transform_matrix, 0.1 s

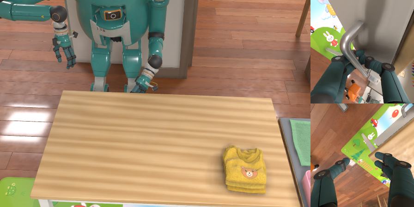R 402 -179 888, 14 0 -99, 64 77 9, 59, tips 0 -39 145, 12 38 146, -12 38 147. L 453 129 696, 70 -45 -55, 47 -29 83, 0, tips 0 0 139, 12 -3 145, -12 1 144. Base. Camera 1845 270 1993, -73 -1 -68, -4 100 2
right matrix: -0.759 0.637 0.135 0.402 0.643 0.766 0.002 -0.179 -0.102 0.089 -0.991 0.888; gripper: 0.059; thumb: 0.000 -0.039 0.145; index: 0.012 0.038 0.146; middle: -0.012 0.038 0.147
left matrix: 0.538 0.468 0.701 0.453 0.843 -0.294 -0.451 0.129 -0.004 0.834 -0.552 0.696; gripper: 0.000; thumb: 0.000 0.000 0.139; index: 0.012 -0.003 0.145; middle: -0.012 0.001 0.144
base: 0.000 0.000 0.000

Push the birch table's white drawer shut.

right matrix: -0.759 0.637 0.135 0.403 0.643 0.766 0.002 -0.179 -0.102 0.089 -0.991 0.888; gripper: 0.060
left matrix: 0.538 0.460 0.707 0.463 0.843 -0.294 -0.450 0.129 0.001 0.838 -0.546 0.699; thumb: 0.000 -0.015 0.129; index: 0.012 0.017 0.134; middle: -0.012 0.019 0.134
